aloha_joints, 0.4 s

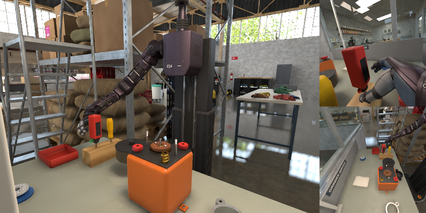R joints 12 42 -24 63 134 -46 -48, 482 -233 138, 8 82 -57, 97 7 22, 67, tips 13 -1 105, 20 79 105, 5 79 106, -8 34 55, -18 33 50. Torso joints 784. Base. Camera 904 507 409, -78 -60 -18, -61 79 0
[0.212, 0.733, -0.420, 1.101, 2.345, -0.801, -0.840, 0.83, 0.013, -0.001, 0.105, 0.020, 0.079, 0.105, 0.005, 0.079, 0.106, -0.008, 0.034, 0.055, -0.018, 0.033, 0.050, 0.784, 0.000, 0.000, 0.000]

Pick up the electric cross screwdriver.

[0.469, 1.012, -0.691, 1.266, 2.115, -0.882, -0.457, 0.83, 0.013, -0.001, 0.105, 0.020, 0.079, 0.105, 0.005, 0.078, 0.106, -0.008, 0.034, 0.055, -0.018, 0.033, 0.050, 0.785, 0.000, 0.000, 0.000]
